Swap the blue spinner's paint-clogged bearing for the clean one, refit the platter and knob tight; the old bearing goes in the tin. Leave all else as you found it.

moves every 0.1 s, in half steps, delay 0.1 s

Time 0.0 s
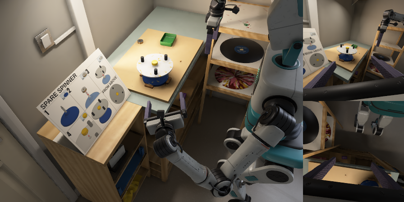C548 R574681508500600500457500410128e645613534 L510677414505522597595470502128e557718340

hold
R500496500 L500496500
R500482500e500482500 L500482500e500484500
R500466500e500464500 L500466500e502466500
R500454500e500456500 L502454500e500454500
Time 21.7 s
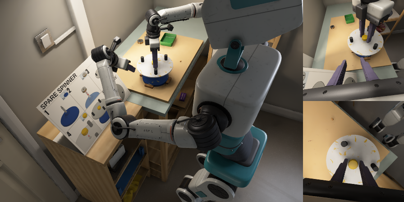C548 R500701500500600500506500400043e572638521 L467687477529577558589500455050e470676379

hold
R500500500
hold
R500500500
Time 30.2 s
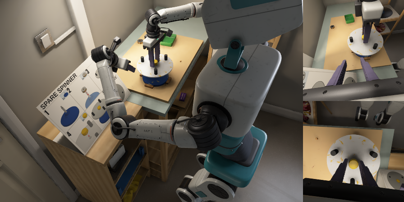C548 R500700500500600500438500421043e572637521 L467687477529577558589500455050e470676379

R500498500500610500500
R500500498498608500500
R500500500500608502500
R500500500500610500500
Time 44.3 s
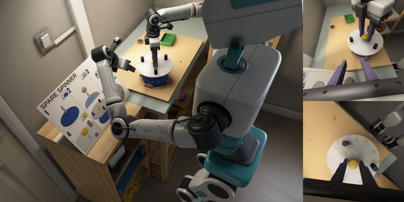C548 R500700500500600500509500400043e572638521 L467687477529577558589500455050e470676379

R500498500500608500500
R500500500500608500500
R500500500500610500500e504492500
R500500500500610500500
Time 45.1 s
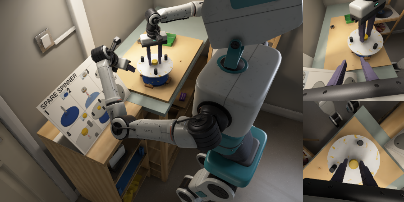C548 R500700500500600500400500491043e572636521 L467687477529577558589500455050e470676379

R500500500498610500500
R500500500500610500500
R500500500500608500500
R500500500500608500500e500490498
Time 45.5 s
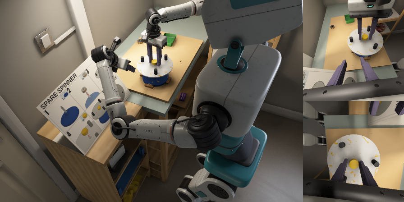C548 R500700500500600500426500567043e572634520 L467687477529577558589500455050e470676379

R500500500500610500500
R500500500500610500500
R500500500500608500500
R500500500500608500500e504486498
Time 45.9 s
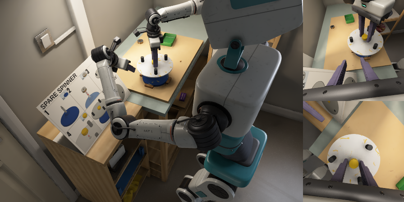C548 R500700500500600500498500600043e572632520 L467687477529577558589500455050e470676379

R500500500500610500500
R500498500500610500500
R500500500500610500500
R500500500500608500500
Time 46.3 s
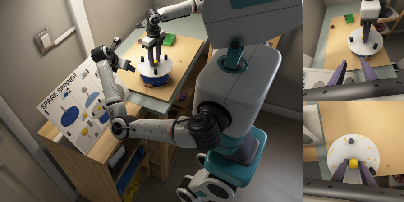C548 R500700500500600500572500569043e572630519 L467687477529577558589500455050e470676379

R500500500500608500500
R500500500500610500500e502484496
R500500500500610500500
R500500500500608500500
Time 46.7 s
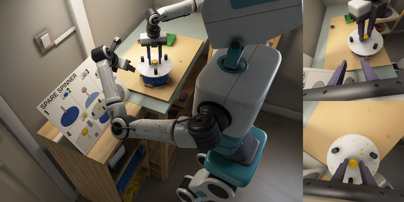C548 R500700500500600500599500484043e572627519 L467687477529577558589500455050e470676379

R500500500498608500500
R500500500498602500500
R500500500500564500500
R500500500500522500500
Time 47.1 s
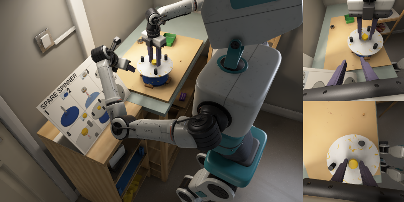C548 R500700500500600500565500424043e573625518 L467687477529577558589500455050e470676379

R500500500500504500500
R500500500500500500476
hold
hold
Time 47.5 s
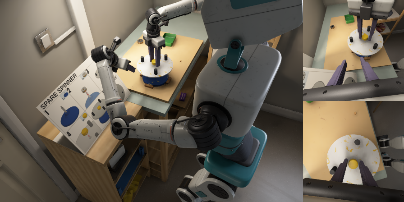C548 R500700500500600500557500418043e573625518 L467687477529577558589500455050e470676379

hold
hold
hold
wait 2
R500500498500456500500
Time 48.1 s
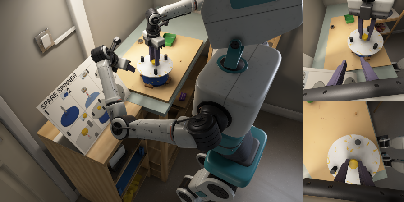C548 R500700500500600500557500418033e573625518 L467687477529577558589500455050e470676379

R500500498500412500500e500506502
R500500498500396500500
R502500498500396500500
R502500498500394500500
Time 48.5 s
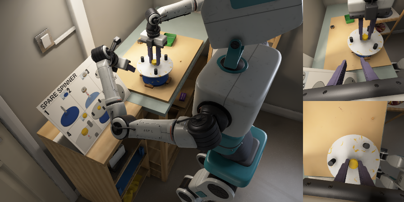C548 R500700500500600500590500457033e572626519 L467687477529577558589500455050e470676379

R502500498500394500500
R502500498500394500500
R502500498500394500500e504504502
R502500498500394500500
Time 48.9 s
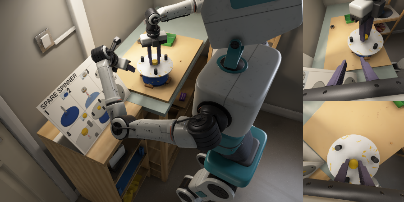C548 R500700500500600500594500533033e572629519 L467687477529577558589500455050e470676379

R502500498500394500500
R502500498500394502500
R502500498500394500500
R502500498500394500500
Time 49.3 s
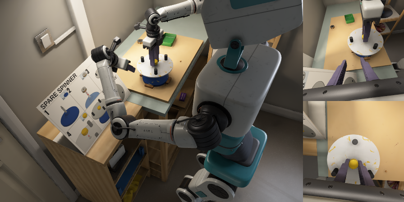C548 R500699500500600500544500590033e572631520 L467687477529577558589500455050e470676379

R502500498500400500500
R502496500500428500500
R502492500500458500500
R502494500500482500500
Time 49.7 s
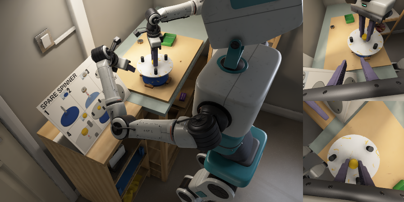C548 R500699500500600500476500597033e572633520 L467687477529577558589500455050e470676379

hold
hold
R504474504e500480496
R509452515
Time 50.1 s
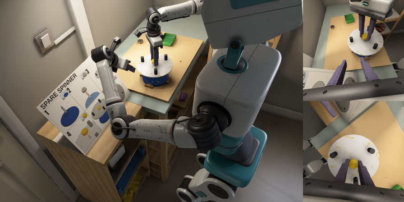C548 R500699500499600500469500595033e573633520 L467687477529577558589500455050e470676379

R523456545500500500500
R538476576 L502502504500500500497
R545492593 L511508525500500500497
R547500595 L523516545
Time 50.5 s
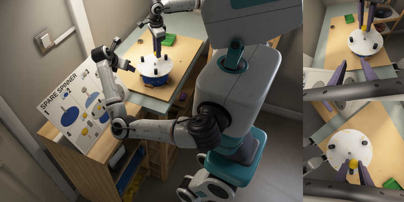C548 R505691509500600500469500595033e579630522 L467687477529577558589500455050e470676379

R547504595 L534522568
R547504595 L539526582500500500494
R547512595 L543528587
R545526589 L541528585
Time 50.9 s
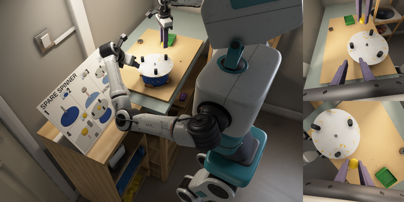C548 R515691530500600500469500595033e590632526 L474692491529577557589499455041e474674388

R536552570 L534524570
R523576549e520522505 L525516554
R512594529 L520514539
R503598510 L516510531
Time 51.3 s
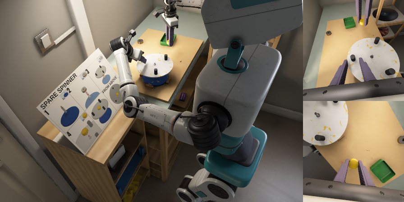C548 R523702546500600499469501595033e596637527 L482697506529577557589499455041e481671400

R502590502 L509506519
R500570500
R498548498
R498530498
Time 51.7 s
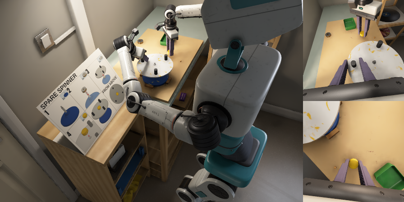C548 R524721547500600500469500595033e596644528 L484699511529577557589500455041e483670403

R500514500
hold
hold
R500500500500500500520 L500500500500500500466
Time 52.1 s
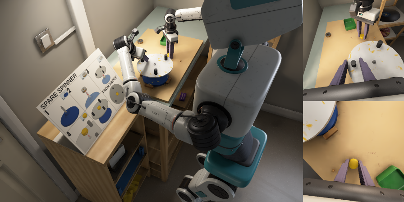C548 R524725547500600500469500595033e595646528 L484699510529577557589500455041e483670403

hold
hold
hold
hold
hold
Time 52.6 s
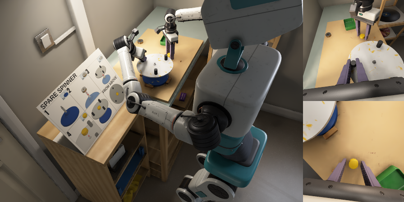C548 R523725547500600500469500595053e595646528 L484699510529577557589500455018e483670403

R500490500 L500488500
R500468500 L500468500
R497450490500502504500 L500444502e503474510
R490440471499508512500 L500432500
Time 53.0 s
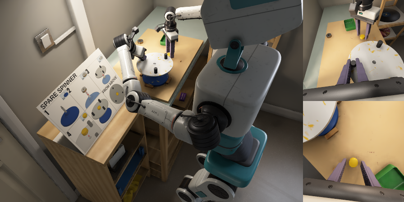C548 R523720547499600500469500595053e596645528 L484695511528577557589501455018e483669403

R485448451499512518503 L497436488
R480464437497516524500 L488446463
R476476426496518528505 L480464437
R476480424496520530500 L475482420
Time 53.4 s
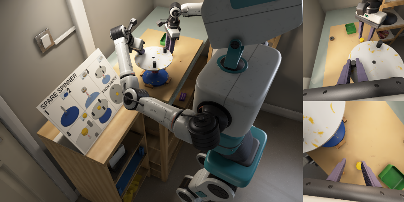C548 R520711536484599500479497598058e604642528 L482683505528577558589501455018e481664403

R476480426496520530500 L473496412
R476482428496520528500 L473498410
R476482428496520528504e528498498 L473498410e476534436
R476480428496520528500 L471500410
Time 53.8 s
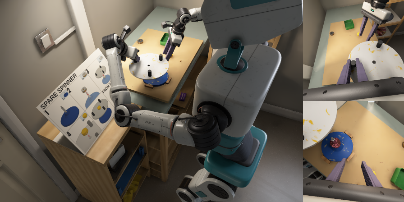C548 R514707520463593502495495600062e613643528 L476682487528577558589502455018e473671389

R476478428496518530500 L471500410
R478480429496518530500 L473498412
R482482437496516526500 L477498422
R485486451497514520500 L481498441
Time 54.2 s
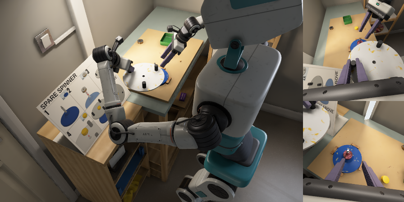C548 R509702504445583507510498600062e616644527 L470682468528577558589501455018e468677374

R490490469497508512503 L490498463
R497496488 L497498486
hold
R502500500498500500500
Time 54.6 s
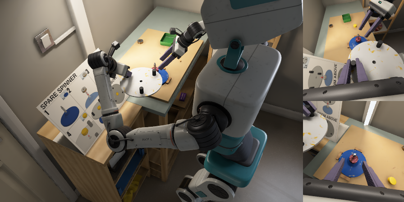C548 R507700499439579509515500599065e615644528 L468682461528577558589501455018e467678367

R500500500
hold
L500496500498500496500
hold
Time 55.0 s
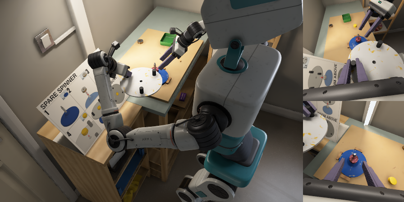C548 R507700499439579509515500599065e615644527 L467682461528577558589501455018e467678367

hold
hold
R484516503
R468534504500500500497
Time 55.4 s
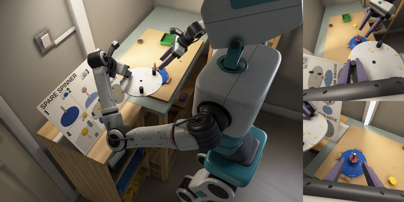C548 R507701499439579509515500599065e615644527 L467682461529577557589500455018e467678368

R466538506
R470530504e470504502
R476524503e470502500
R478520503
